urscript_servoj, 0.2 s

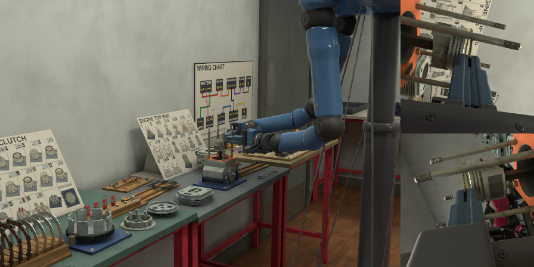R joints 2 9 67 90 -84 -12, 505 -6 976, 13 99 -3, -3 -2 -100, 2. L joints -40 -19 96 -108 -33 24, 467 44 976, 99 -15 -3, 3 3 100, 2. Torso joints 783. Base. Camera -329 1968 1349, 43 -89 -17, -90 -44 0
servoj([0.0278, 0.1632, 1.1633, 1.5711, -1.4606, -0.2127]) # right
rq_move(250) # right
servoj([-0.6934, -0.3333, 1.6714, -1.8888, -0.5776, 0.4265]) # left
rq_move(250) # left
set_torso([0.783])
set_base([0.000, 0.000, 0.0000])

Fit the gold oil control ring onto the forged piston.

servoj([0.0352, 0.1646, 1.1779, 1.5497, -1.4461, -0.1863]) # right
rq_move(255) # right
servoj([-0.6900, -0.3411, 1.6823, -1.8577, -0.5858, 0.4177]) # left
rq_move(255) # left
